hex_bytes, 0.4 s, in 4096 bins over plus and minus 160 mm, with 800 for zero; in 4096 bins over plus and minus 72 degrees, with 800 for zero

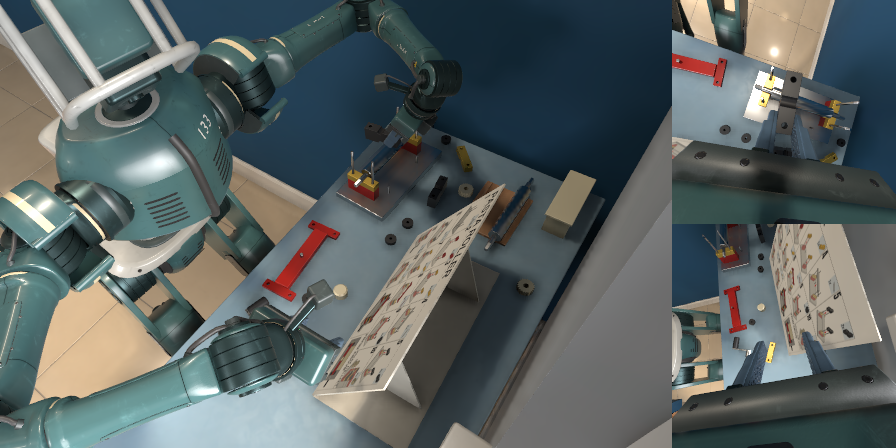R -71 672 312, 28 82 50, 84 5 -55, 50. L 69 758 795, -35 90 27, 52 -5 85, 19. Base. Camera 950, -5 80 60, 100 7 0

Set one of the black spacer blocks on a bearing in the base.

8008008008008008008AD8A074896F7E68398A8EA4800800800
